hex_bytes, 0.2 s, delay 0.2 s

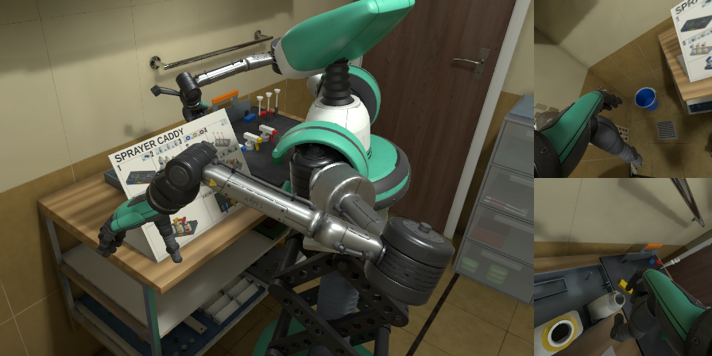R -230 651 1373, 0 100 0, 1 0 100, 30, tips 16 15 107, 16 78 108, 6 43 72, -10 41 62, -21 39 56. L -191 515 595, 1 100 0, 96 -1 -27, 96, tips 15 12 123, 21 -106 124, 4 -106 125, -12 -107 122, -28 -104 102. Base. Camera 797, 2 52 86, 100 -4 0

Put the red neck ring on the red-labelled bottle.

6B69D585780A8108D5AD780080080080080080080080080080080180E7FA7FB80D800800800800800800000800800800800800800800800800800800800800800800800800800
